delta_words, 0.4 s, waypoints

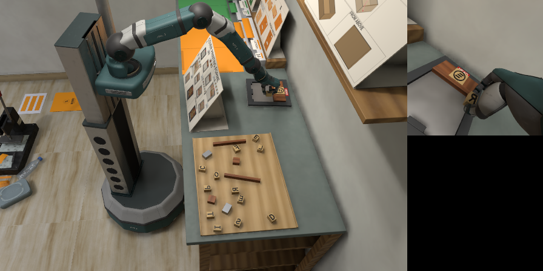R 342 1101 1192, 0 99 14, 100 0 -3, 14, tips 16 26 124, 15 67 126, 7 44 67. Base. Camera 1172, 0 77 63, 100 0 0

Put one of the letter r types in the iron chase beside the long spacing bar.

R down 12 tipaway 0 close 14t500511498i501489498m500500497 B500500500
